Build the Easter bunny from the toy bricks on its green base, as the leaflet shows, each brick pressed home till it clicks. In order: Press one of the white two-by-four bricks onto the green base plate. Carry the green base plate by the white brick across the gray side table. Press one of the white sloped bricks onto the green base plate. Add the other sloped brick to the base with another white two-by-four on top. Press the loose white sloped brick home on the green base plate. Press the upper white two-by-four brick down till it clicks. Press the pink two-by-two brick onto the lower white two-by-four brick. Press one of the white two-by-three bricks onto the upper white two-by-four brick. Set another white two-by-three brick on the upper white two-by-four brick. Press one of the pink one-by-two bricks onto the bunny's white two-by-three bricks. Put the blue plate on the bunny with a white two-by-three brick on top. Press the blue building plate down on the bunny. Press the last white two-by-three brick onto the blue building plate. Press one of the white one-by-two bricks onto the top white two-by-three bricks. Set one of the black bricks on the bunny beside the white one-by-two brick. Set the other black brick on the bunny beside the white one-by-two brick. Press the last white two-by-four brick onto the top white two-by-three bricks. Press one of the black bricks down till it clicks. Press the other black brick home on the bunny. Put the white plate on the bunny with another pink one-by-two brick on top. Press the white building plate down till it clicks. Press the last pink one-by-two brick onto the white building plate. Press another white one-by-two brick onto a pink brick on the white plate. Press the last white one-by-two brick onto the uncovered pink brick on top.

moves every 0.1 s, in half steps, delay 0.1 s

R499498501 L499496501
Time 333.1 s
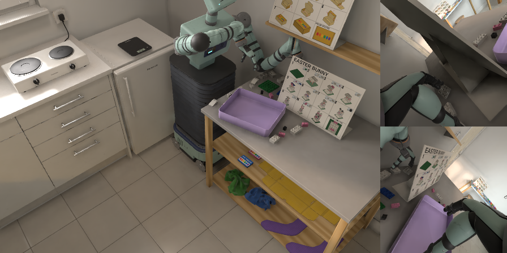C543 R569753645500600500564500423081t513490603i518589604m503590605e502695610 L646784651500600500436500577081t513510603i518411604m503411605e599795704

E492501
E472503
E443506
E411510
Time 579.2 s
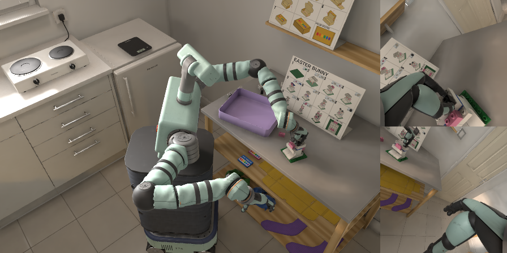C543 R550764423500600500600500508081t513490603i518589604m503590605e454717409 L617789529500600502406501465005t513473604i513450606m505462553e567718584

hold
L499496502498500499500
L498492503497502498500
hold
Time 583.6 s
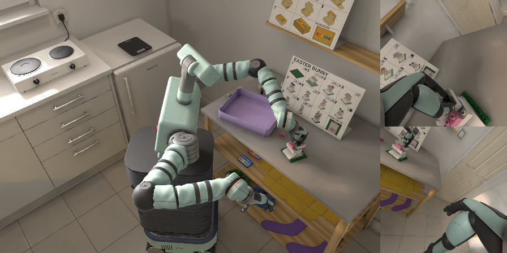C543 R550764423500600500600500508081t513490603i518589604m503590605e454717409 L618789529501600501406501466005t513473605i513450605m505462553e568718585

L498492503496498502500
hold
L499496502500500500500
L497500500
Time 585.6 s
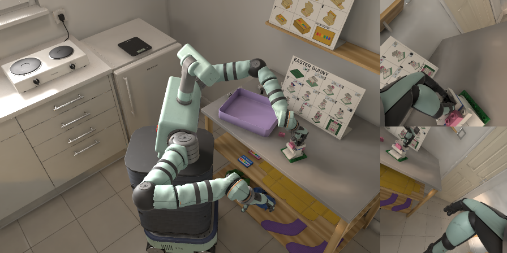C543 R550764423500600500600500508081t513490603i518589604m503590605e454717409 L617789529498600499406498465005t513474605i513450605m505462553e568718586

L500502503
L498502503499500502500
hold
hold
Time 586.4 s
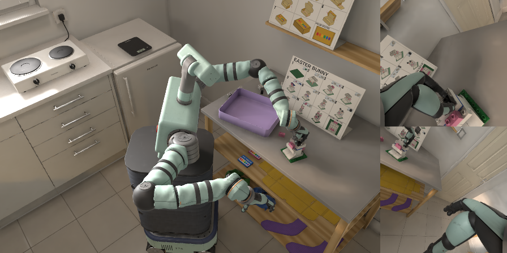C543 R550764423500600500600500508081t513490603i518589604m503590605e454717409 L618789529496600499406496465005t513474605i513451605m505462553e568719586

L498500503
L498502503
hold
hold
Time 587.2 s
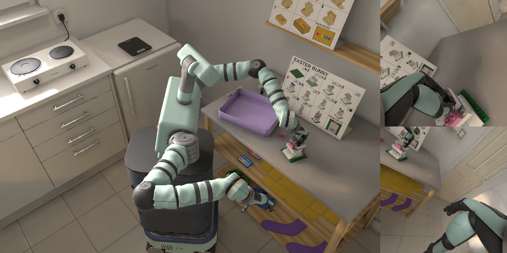C543 R550764423500600500600500508081t513490603i518589604m503590605e454717409 L618790529496600500406496465005t513474605i513451605m505462553e568719586

hold
hold
Lt500494498i501506498
L498500503500498500500t500499500i500500501
Lt500501500i500499500
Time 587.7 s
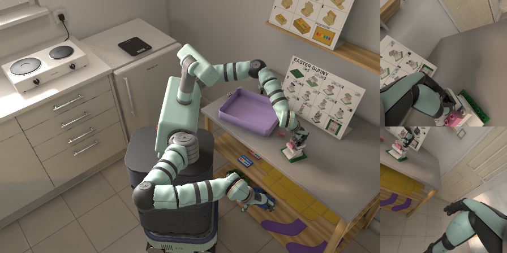C543 R550764423500600500600500508081t513490603i518589604m503590605e454717409 L618790529496600500406496465005t513474605i513450605m505462553e568719585

L497496500t500502500i500499500
L497486500500502500500t500502500i500498499
L498472503t500503500i499498500
L497452508t500507500i500491500m500501503
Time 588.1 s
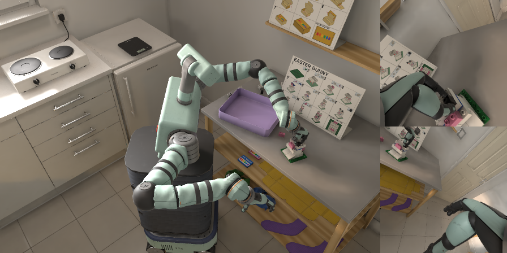C543 R550764423500600500600500508081t513490603i518589604m503590605e454717409 L618789529496600500406496465009t513476605i513448606m505462553e568719585

L495440516498502499500t500510500i500488500m500502504
L489448542498506499500m500501506
L484462570501508498500m500500505e487466569
L481478595501512498500m500499505
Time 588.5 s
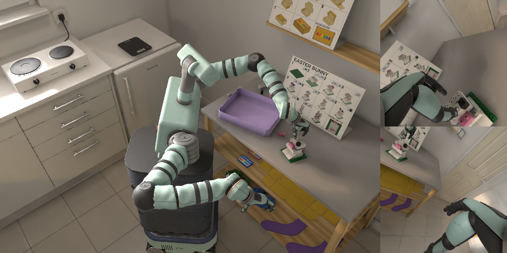C543 R550764423500600500600500508081t513490603i518589604m503590605e454717409 L617779533497600499405497468022t513485605i513437606m505464557e566712592

L478494612501516498500
L476502618500516497500m500500502
L475508620501516498500
L474514617501516498500
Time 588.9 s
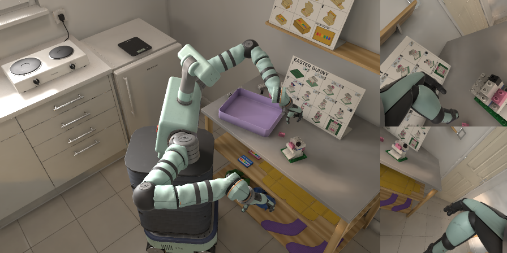C543 R550764423500600500600500508081t513490603i518589604m503590605e454718409 L613777556500600499402500478025t513486605i513435606m505463562e561709617

L476520616500514500500
L477524614500514503500
L477526614502516501500
L476526616500516500500e424516571
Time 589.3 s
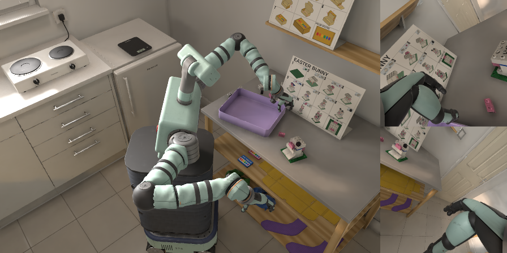C543 R550764423500600500600500508081t513490603i518589604m503590605e454718409 L609781582500600500400500490025t513487605i513435606m505463562e548714641

L476524616499514502500
L477524614500514500500
L477526614500516500500
L477526614502516501500
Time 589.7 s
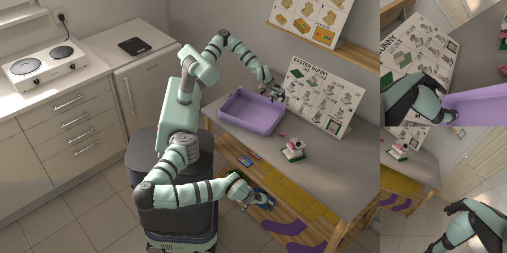C543 R550764423500600500600500508081t513490603i518589604m503590605e454718409 L605788608500600500400500502025t513487605i513435606m505463562e530717656

L477524614502516501500
L477524614500516500500
L476524611500516500500
L476526611502516501500
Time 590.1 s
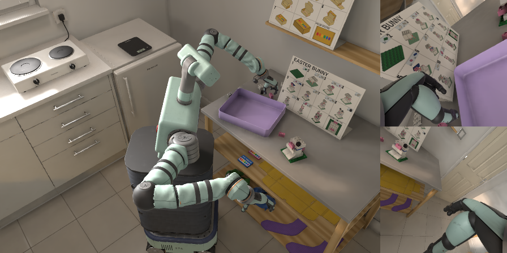C543 R550764423500600500600500508081t513490603i518589604m503590605e455718409 L600794633500600499401500515025t513487605i513435606m505463562e515718663

L478526605501514498500
L483528584501512498500
L488530561502510501500
L492526531
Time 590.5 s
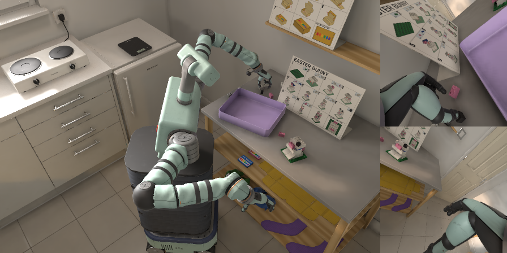C543 R550764424500600500600500508081t513490603i518589604m503590605e455718409 L597800656500600499403500525025t513487605i513435606m505463562e511720664

L496518509
L497508500
hold
hold
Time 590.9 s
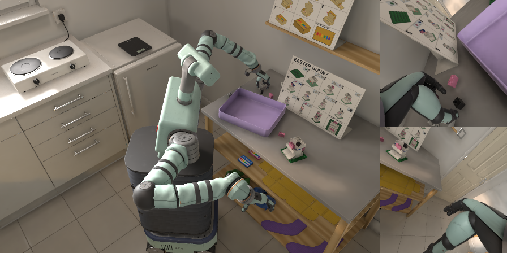C543 R550764424500600500600500508081t513490603i518589604m503590605e455718409 L596805660499600500404499527025t513487605i513435606m505463562e513721664

hold
hold
L500498497
L501496496
L500496497
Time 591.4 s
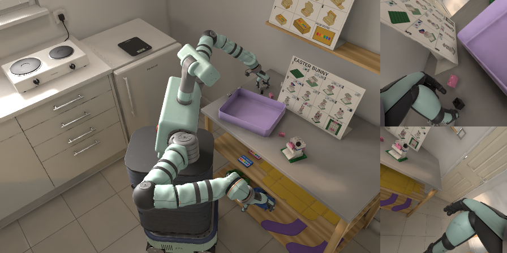C543 R550764424500600500600500508081t513490603i518589604m503590605e455718409 L596805660499600500404499527025t513487605i513435606m505463562e514721664

hold
hold
L497502498t500497500i500503500
L494510498t500494500i500506500
L494520498
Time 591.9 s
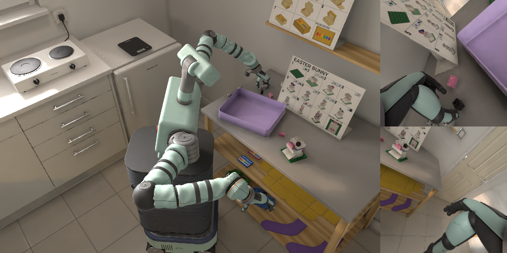C543 R550764424500600500600500508081t513490603i518589604m503590605e455718409 L596806660499600500404499527024t513486605i513436606m505463562e514721664

L495528496501500498500t500495500i500506500
L497524498t500495500i500506500
L497516500t500495500i500506500
L497506500t500495500i500506500
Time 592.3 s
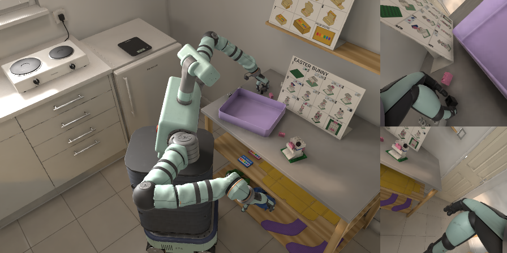C543 R550764424500600500600500508081t513490603i518589604m503590605e455718409 L595812659500600500404500527014t513480605i513443606m505463562e516723664

Lt499495500i500506500
Lt500494500i501507500
Lt500496500i501504500
Lt501495498i501506498
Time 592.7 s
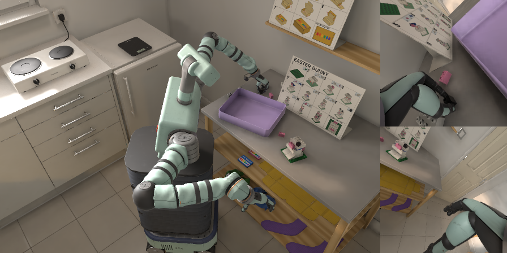C543 R550764424500600500600500508081t513490603i518589604m503590605e455718409 L595813659500600500404500527006t513475605i513449606m505463562e516724664

Lt501491497i501510496m500500498
L498496499t501488496i502512495m500500497
L500486497
L499472494m500500497
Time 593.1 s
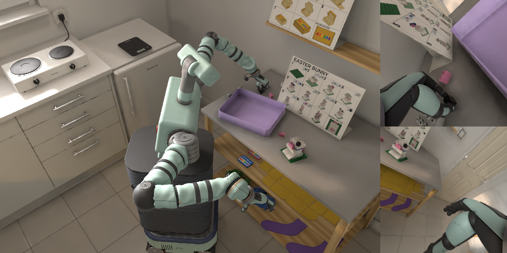C543 R550764424500600500600500508081t513490603i518589604m503590605e455718409 L595813659500600500404500527005t513474605i513451606m505463561e516724664

L502454477498494499500
L505442452499490502500m500500497
L510444428499484502500
L515448412500480500500
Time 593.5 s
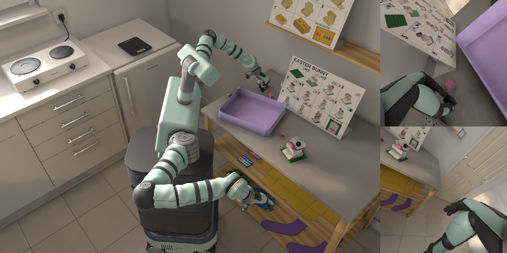C543 R550764424500600500600500508081t513490603i518589604m503590605e455718409 L596804654500600500403500523005t513474605i514451606m505463558e513720664

L517448401500478500500m500500498e519488491
L517448394500474500500e531484488
L520446391500474500500
L520446391498474499500m500500498
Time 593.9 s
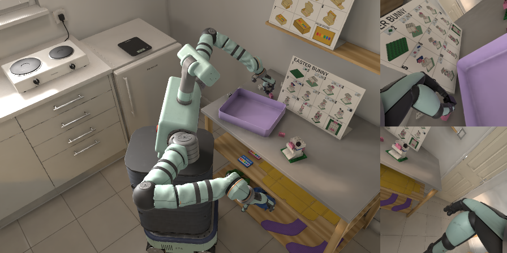C543 R550764424500600500600500508081t513490603i518589604m503590605e455718409 L599793632500600500400500506005t513474605i514451605m506463555e515717662

L517448391498474499500
L517450391500476500500
L517460389499478502500e585472443
L519472385499482502500e590466427
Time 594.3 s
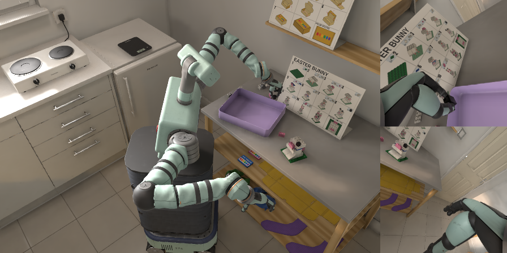C543 R550764423500600500600500508081t513490603i518589604m503590605e455718409 L603782608500600500401500487005t513474605i514451605m506463553e530713655

L520486384500486500500
L518498382500490500500
L518502382498492499500t502489496m500499499
L518502382498490499500
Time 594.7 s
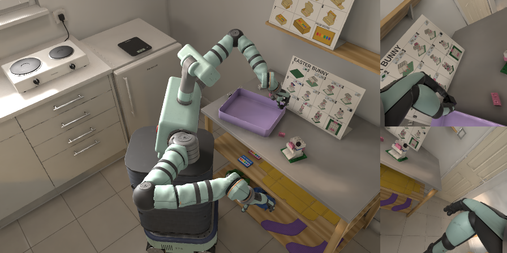C543 R550764423500600500600500508081t513490603i518589604m503590605e454718409 L607779581499600501403499476005t513474605i514451605m506463553e549708636

L517502384498490499500
L517502384498492499500
L516506396500494497500
L513510413500494497500e526510406
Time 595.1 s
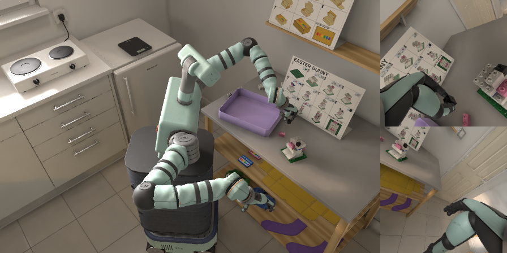C543 R550764423500600500600500508081t513490603i518589604m503590605e454718409 L611780555499600500405499469005t513474604i514451605m506462552e562707612

L507512446498496499500
L503510475
L499506494
L499500502
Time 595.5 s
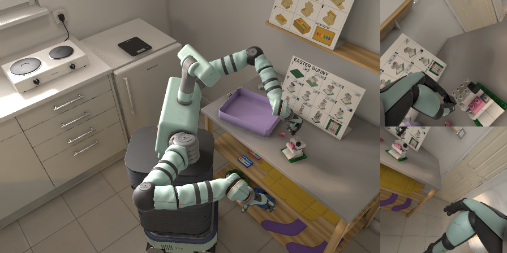C543 R550764423500600500600500508081t513490603i518589604m503590605e454718409 L613783541500600500406500466005t513474604i514451605m506462552e565709597

hold
hold
hold
hold
L498498506t503489497i501510496
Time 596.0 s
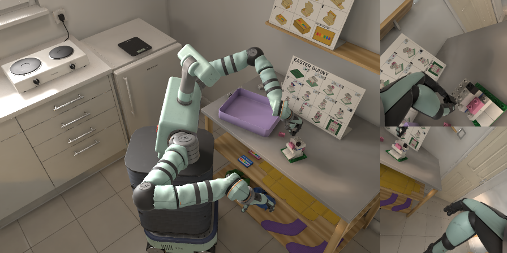C543 R550764423500600500600500508081t513490603i518589604m503590605e454718409 L613783540500600500406500466005t513474604i514451605m506462552e565710597

L497498508500498500500
hold
hold
L498502499503510500500
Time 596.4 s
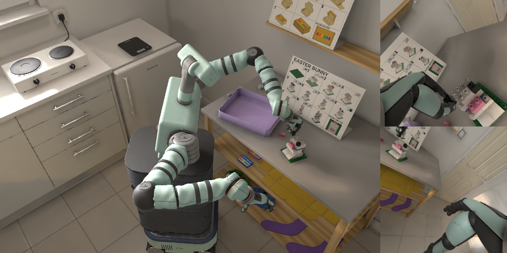C543 R550764423500600500600500508081t513490603i518589604m503590605e454718409 L613784541500600500406500465005t515474604i513451605m506462552e565709597

L497510498506520499500t500488497
L497518498504514501500
L498522499
L498518499
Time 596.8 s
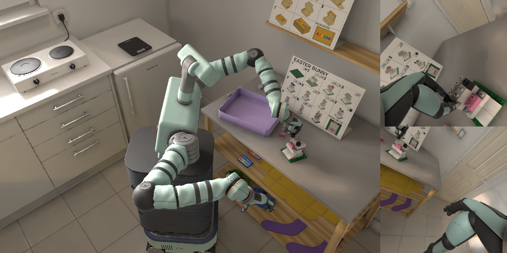C543 R550764423500600500600500508081t513490603i518589604m503590605e454718409 L613787540500600503403501474005t515474604i513451605m506462552e566712597

L498510499
L499504502
hold
hold
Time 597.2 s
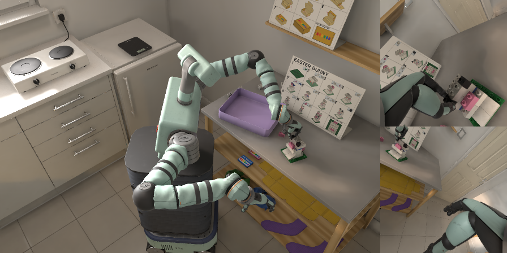C543 R550764423500600500600500508081t513490603i518589604m503590605e454718409 L613790540500600503403501474005t515474604i513451605m506462552e567714597

L499500502t500489497
L499502502
hold
hold
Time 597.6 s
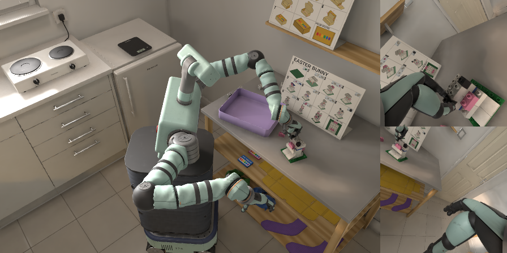C543 R550764423500600500600500508081t513490603i518589604m503590605e454718409 L613790540500600503403501474005t514474605i513451605m506462552e567714596

L498496503
L498494503
L499494502
hold
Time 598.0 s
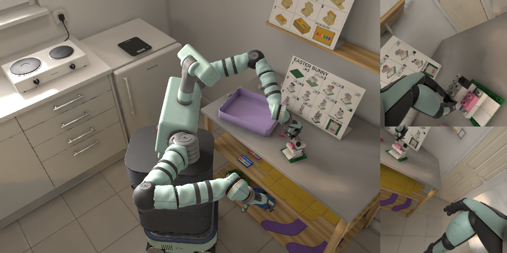C543 R550764423500600500600500508081t513490603i518589604m503590605e454718409 L613790540500600503403501474005t514474605i513451605m506462552e567714597

hold
hold
L500498503499498504500t499489497
L500500503498498506500
L499502504498498506500
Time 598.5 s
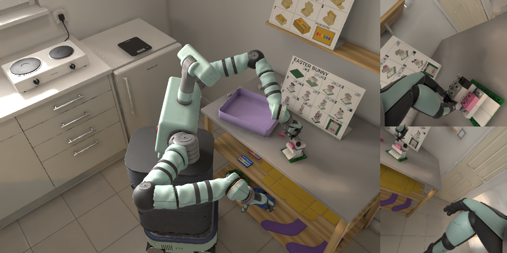C543 R550764423500600500600500508081t513490603i518589604m503590605e454718409 L613789540498600503404499473005t514474605i513451605m506462552e567714597

hold
L499500502
hold
hold
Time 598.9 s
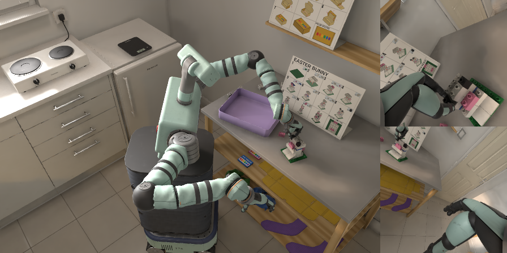C543 R550764423500600500600500508081t513490603i518589604m503590605e454718409 L613790540496600502404496473005t513474605i513451605m506462552e567714597

L499496502500490500500
L499490502501482498500
L499492502501486498500
L497496500
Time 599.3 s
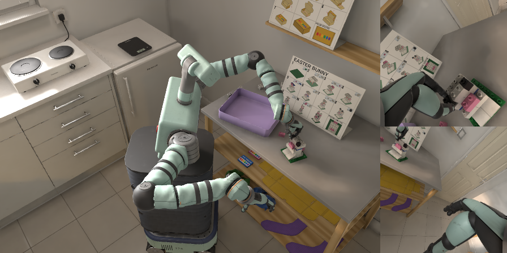C543 R550764423500600500600500508081t513490603i518589604m503590605e454718409 L613789540496600502406497466005t513474605i513451605m506462552e567713595

L497500500
L499502502
hold
Lt502488496
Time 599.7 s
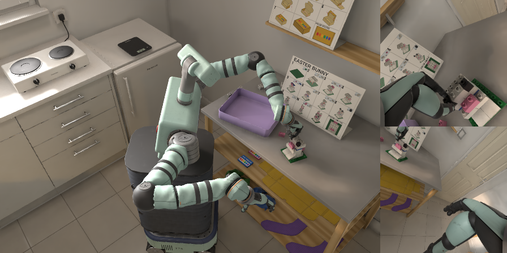C543 R550764423500600500600500508081t513490603i518589604m503590605e454718409 L614790540496600502407497464005t513474605i513451605m506462552e567714594

L496498502
hold
hold
L499500502
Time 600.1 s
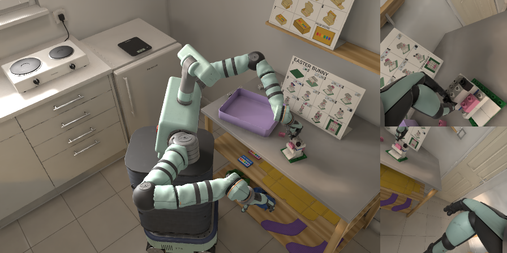C543 R550764423500600500600500508081t513490603i518589604m503590605e454718409 L613790540496600502407497464005t513474604i513451605m506462552e567714594

L499502502
hold
hold
L499496502
L498492503
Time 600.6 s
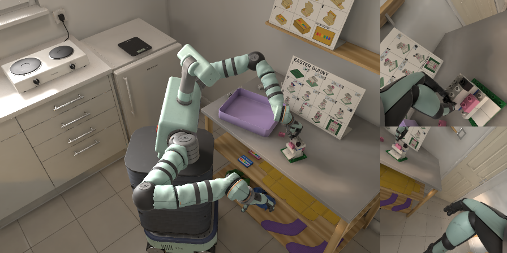C543 R550764423500600500600500508081t513490603i518589604m503590605e454718409 L613790540496600502407497464005t513474604i513451605m506462552e567714594

hold
hold
hold
hold
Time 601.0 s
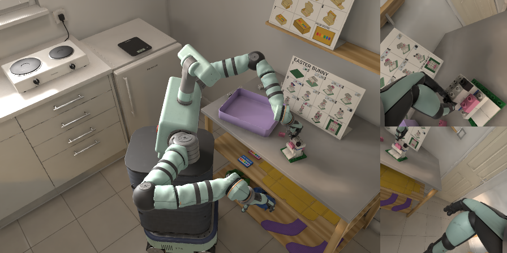C543 R550764423500600500600500508081t513490603i518589604m503590605e454718409 L613790540496600502407497464005t513474604i513451605m506462552e567713594

L499496502
hold
L496498502500500497500
L496500502501500496500
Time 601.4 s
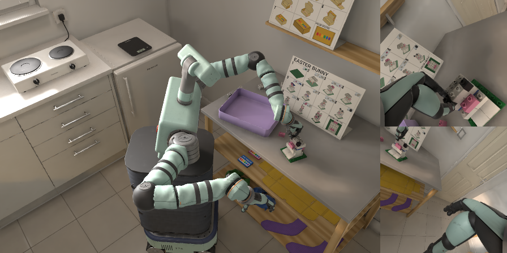C543 R550764423500600500600500508081t513490603i518589604m503590605e454718409 L613790540496600502407497464005t513474604i513451605m506462552e567713594

L496500502501500496500
L496500502
hold
hold
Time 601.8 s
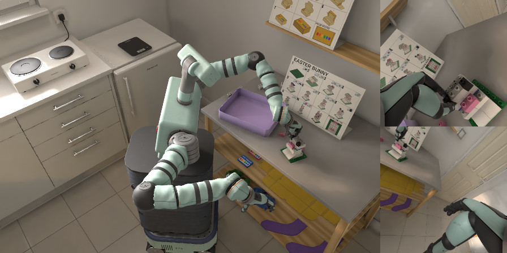C543 R550764423500600500600500508081t513490603i518589604m503590605e454718409 L613790540499600503407500464005t513474604i513450605m506462552e567713594

L499500502
L499502502
hold
hold
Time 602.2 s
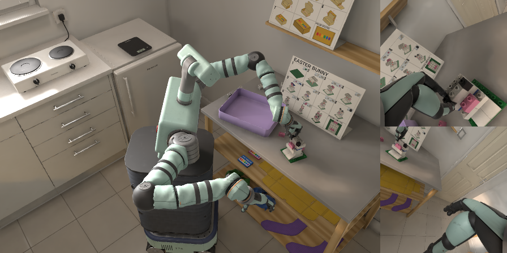C543 R550764423500600500600500508081t513490603i518589604m503590605e454718409 L613790540499600503407500464005t513474604i513451605m506462552e567714594

L498496503
L498492503
hold
hold
hold
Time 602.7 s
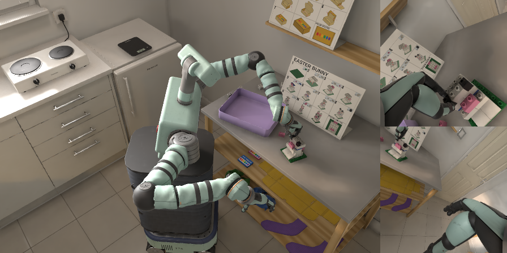C543 R550764423500600500600500508081t513490603i518589604m503590605e454718409 L613790540498600503407500464005t513474604i513450605m506462552e567713594

hold
L499496502
hold
L498498503496502499500
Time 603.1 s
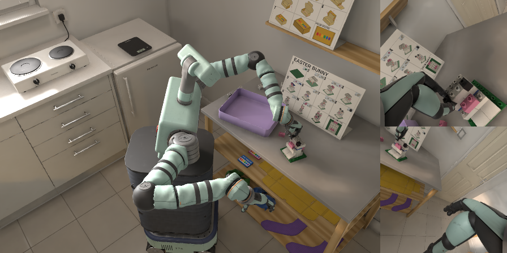C543 R550764423500600500600500508081t513490603i518589604m503590605e454718409 L613790540499600503407500464005t513474604i513450605m506462552e567713594

L498500503493504500500
L498502503
L496502502497500500500
hold
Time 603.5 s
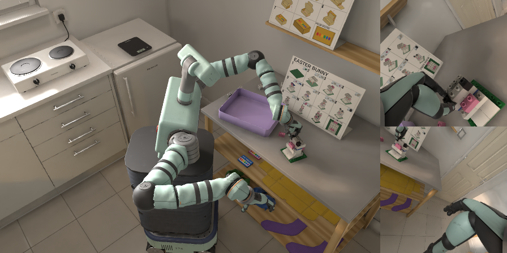C543 R550764423500600500600500508081t513490603i518589604m503590605e454718409 L613790540499600499406499465005t513473604i513450605m506462552e567714596

hold
L499494502502500501500
L498490503
L498492503502502501500
L499496502
